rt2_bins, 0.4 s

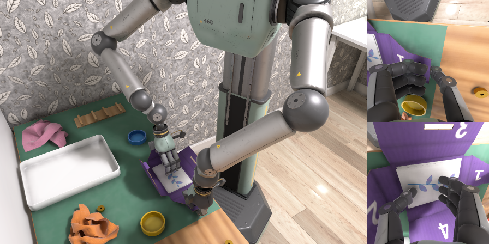R 359 -87 792, 13 27 -95, 40 86 30, 46, tips 0 -33 145, 23 31 146, 0 31 146, -23 30 146. L 458 118 785, -7 -16 -98, 42 89 -17, 0, tips 0 -1 145, 23 -11 108, 0 -11 108, -23 -11 108. Base. Camera 982 449 1705, -62 -45 -64, -58 82 -2

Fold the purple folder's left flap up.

0 128 128 128 128 128 128 155 128 128 128 128 128 128 128 128 128 128 128 128 120 110 166 131 127 128 255 128 128 128 128 128 128 128 128 128 128 128 128 128 128 128
